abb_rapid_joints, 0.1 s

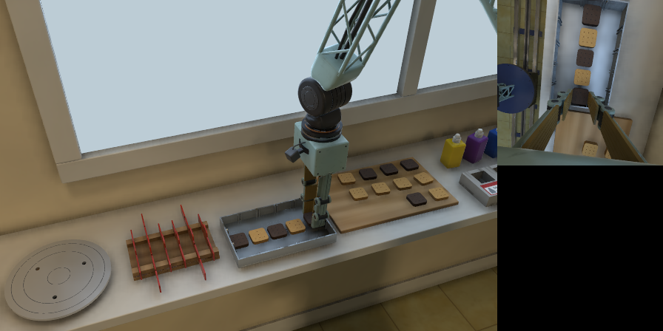R joints -18 40 118 0 22 -72, 665 207 45, 0 0 -100, 100 0 0, 41. Torso joints 107. Camera -145 655 873, 76 -26 -60, -33 -94 -1
MoveAbsJ [-18.1,39.9,118.4,0.1,21.7,-71.8], vmax, fine, tool0;
g_MoveTo 41.2;
Set_torso [106.6];

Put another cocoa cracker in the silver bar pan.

MoveAbsJ [-18.1,40.5,118.5,0.1,20.8,-71.8], vmax, fine, tool0;
g_MoveTo 38.6;
